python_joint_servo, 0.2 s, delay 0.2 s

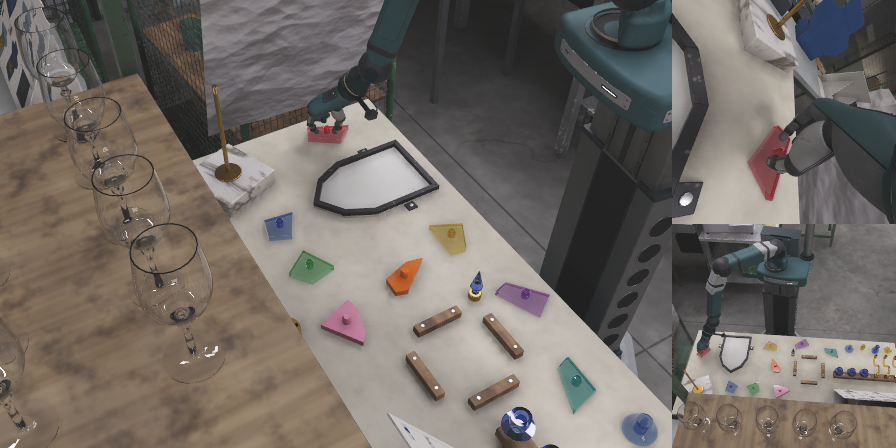R joints 40 75 88 -23 -22, 520 -378 31, -8 -22 -97, 93 -38 1, 16, tips 15 25 124, 15 69 126, 6 44 74. Torso joints 892. Camera 989 911 1151, -24 -64 -73, -93 37 -1
arm.servo_j([0.691, 1.315, 1.535, -0.397, -0.385])
arm.gripper.move(0.016)
arm.move_thumb(0.015, 0.025, 0.124)
arm.move_index(0.015, 0.069, 0.126)
arm.move_middle(0.006, 0.044, 0.074)
torso.move(0.892)

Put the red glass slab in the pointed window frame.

arm.servo_j([0.673, 1.362, 1.610, -0.699, -0.873])
arm.gripper.move(0.017)
arm.move_thumb(0.015, 0.025, 0.125)
arm.move_middle(0.006, 0.044, 0.075)
